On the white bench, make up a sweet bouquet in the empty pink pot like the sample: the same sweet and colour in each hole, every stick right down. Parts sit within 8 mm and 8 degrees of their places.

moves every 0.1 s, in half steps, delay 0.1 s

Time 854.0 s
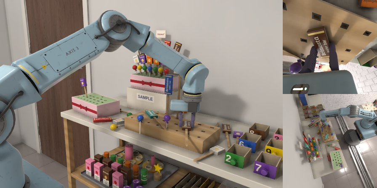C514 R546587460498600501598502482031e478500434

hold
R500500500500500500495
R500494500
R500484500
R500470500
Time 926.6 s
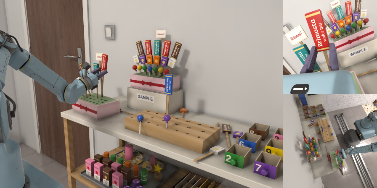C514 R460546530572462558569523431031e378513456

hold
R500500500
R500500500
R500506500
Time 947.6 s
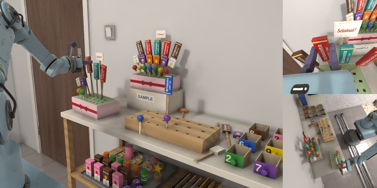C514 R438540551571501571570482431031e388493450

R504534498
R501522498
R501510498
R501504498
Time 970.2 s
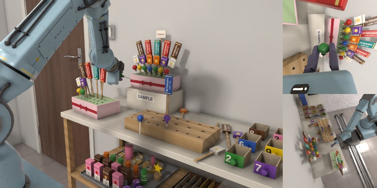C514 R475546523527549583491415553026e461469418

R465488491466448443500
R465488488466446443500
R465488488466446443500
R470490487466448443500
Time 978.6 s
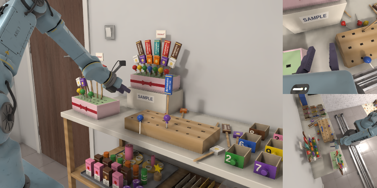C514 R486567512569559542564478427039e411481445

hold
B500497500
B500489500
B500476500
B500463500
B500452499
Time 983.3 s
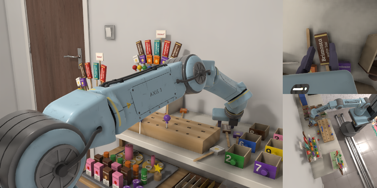C514 R593597485515582556596501472039e528530405

hold
hold
R502500501500500500489
hold
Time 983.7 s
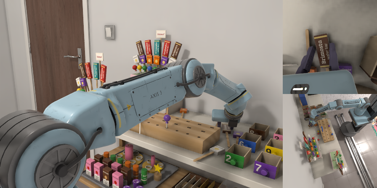C514 R594598485515582556596501472039e528531405

R500500500
hold
R500500500500500500494
hold
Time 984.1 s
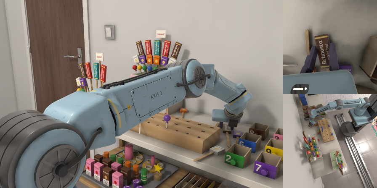C514 R594598485515582556596501472031e528531405

R500498500
R500492500
R500484500
R500472500
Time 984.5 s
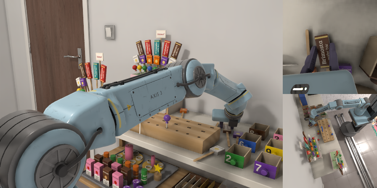C514 R594597485515582556596501472031e528530405

R500462500
R500454500
R501454498
R501470498
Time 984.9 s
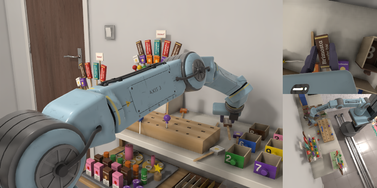C514 R594587485515582556596501473031e527524404

hold
hold
hold
hold
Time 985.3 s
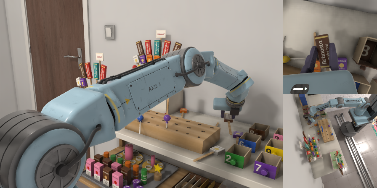C514 R594586485515582556596501473031e527524404

R501466506504504491500
R499430509507508483500
R480404511511512481500
R462404510513516480500
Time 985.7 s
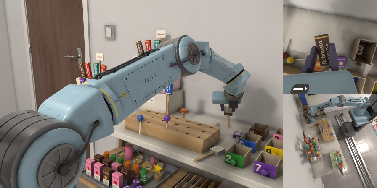C514 R593574487526577558594493467031e521511405

R442396511515520478500
R429396508516520480500
R422402505521520480500
R414404502523520480500
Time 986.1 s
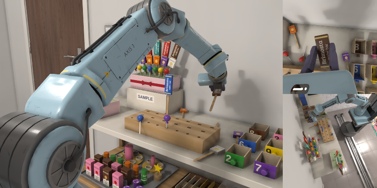C514 R578552489545564562587484453031e501488404

R407410505522520481500
R406416506522520481500e419436474
R398424511525518481500e424448477
R394432513528516480500e425460483
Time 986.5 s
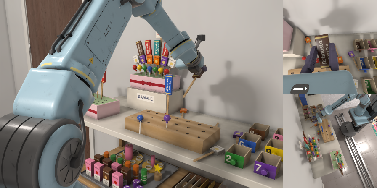C514 R557534490562545564577482438031e485473398

R392444521531514483500e426476495
R384454528534514482500e425492507
R382468536538512480500e424512523
R381480540542512480500
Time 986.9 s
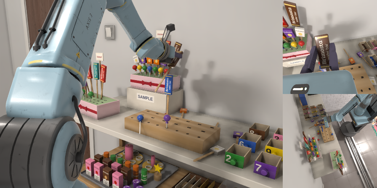C514 R532524496573519565568489427031e468470398

R383492544544510482500
R382498546547508481500
R380504544550506480500
R377512542552504480500
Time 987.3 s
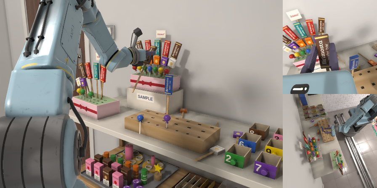C514 R507523505578487561562507422031e451482409

R377520542552502480500
R379526543554500481500
R393536536550498483500
R409548530541496486500
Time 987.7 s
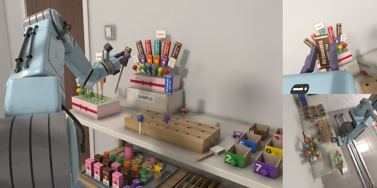C514 R482528513575456549564528428031e434508419

R440552524528496490500
R463550519516498494500
R486532510
R495514504
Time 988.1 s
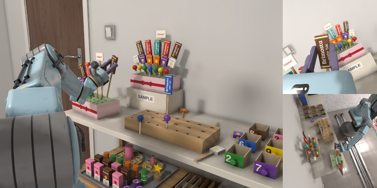C514 R473537517572445543566534433031e430526423

hold
hold
R497504501
R494510501
R493512503
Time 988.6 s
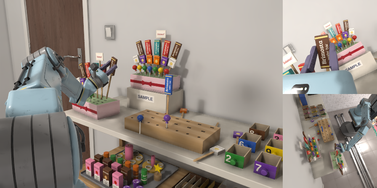C514 R473538517572446543566534433031e430527424

R496510502
R499508502
R498508503
R499506502
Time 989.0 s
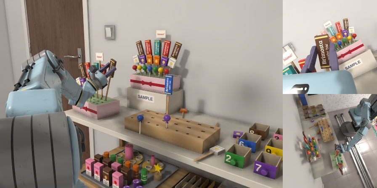C514 R472540518572446543566534433031e430529424

hold
hold
hold
R495514504
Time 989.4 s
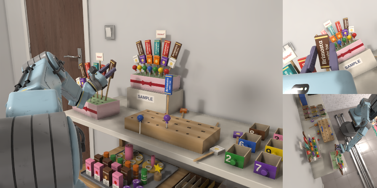C514 R472541518572446543566534433031e430529424

R492530509
R490536510
R493530507502498501500
R494520505
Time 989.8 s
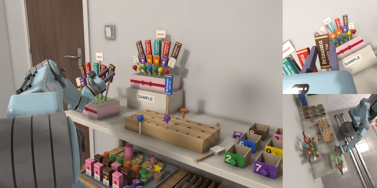C514 R470547519572446543566534433031e430537425

R495512504
R497504501500500500500
hold
hold
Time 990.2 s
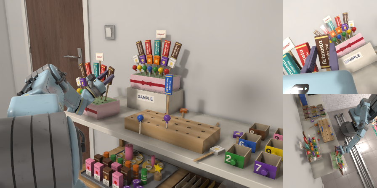C514 R469549520572445543566534434031e431539425

R500500500500500500510
hold
hold
hold
R501502498
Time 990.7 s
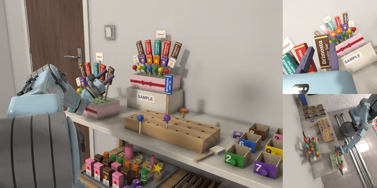C514 R469549520572445543566534434041e431539425

R503504495
R497508491e498492499
R487514487
R478520483
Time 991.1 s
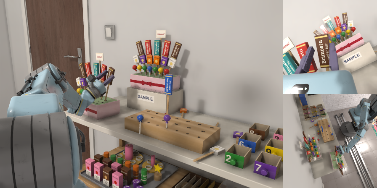C514 R469550518572445543566534434041e430538425

R466526479
R468522466507502507500
R479508449519506522500
R505498436531512536500
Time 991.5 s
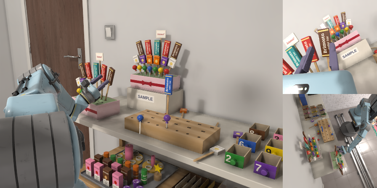C514 R463555512574447541564539434041e423536422

R537498431540518544500
R563502429547524549500
R573502428551528546500e543446508
R577506434550530541500
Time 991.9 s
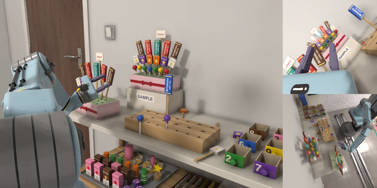C514 R471555497593465515537575445041e427525422

R578510435551534539500
R578510435552536538500
R576510438551538532500
R576510441552540530500
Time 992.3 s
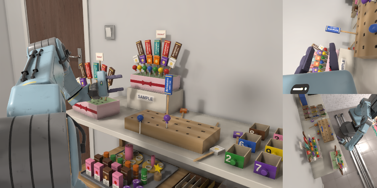C514 R486557483598492483503596473041e440515423

R573512443551542528500
R570512446552544523500e592458497
R569514448551546520500
R566514453548546518500
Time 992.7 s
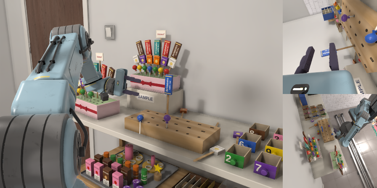C514 R502559471587522455482597515041e459506423

R562514458548546515500
R566514460547550513500
R564514463547552510500
R563514468548552508500
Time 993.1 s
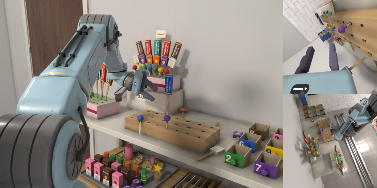C514 R515562462563549440486583554041e478500419

R562514472547552505500
R565516476545554504500e592488464
R567516480544554503500e592492461
R566516484540554501500
